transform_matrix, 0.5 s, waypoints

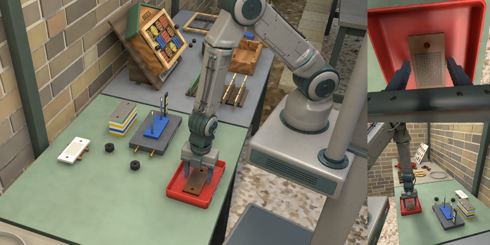R 287 310 17, 0 0 -100, -98 -19 0, 65. Base. Camera -134 1168 944, 40 -70 -60, -85 -52 5
matrix: 0.185 -0.983 0.000 0.287 -0.983 -0.185 -0.001 0.310 0.001 0.000 -1.000 0.017; gripper: 0.065
base: 0.000 0.000 0.000

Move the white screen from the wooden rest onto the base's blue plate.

matrix: 0.022 -1.000 0.000 0.323 -1.000 -0.022 -0.002 0.281 0.002 0.000 -1.000 0.167; gripper: 0.075
